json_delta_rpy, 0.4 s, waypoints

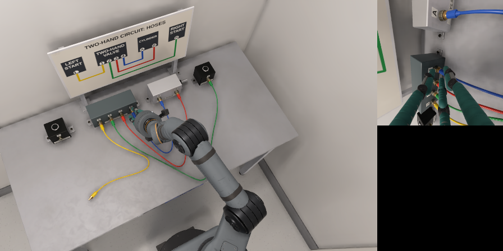R 741 4 64, 69 9 -72, -42 -76 -50, 28. Camera 175 185 1326, 30 -27 -91, -46 -88 11

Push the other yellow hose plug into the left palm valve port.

{"arm": {"position": {"x": -51.5, "y": 36.8, "z": 42.7}, "rotation": {"roll": -1.7, "pitch": -1.3, "yaw": 17.1}}}
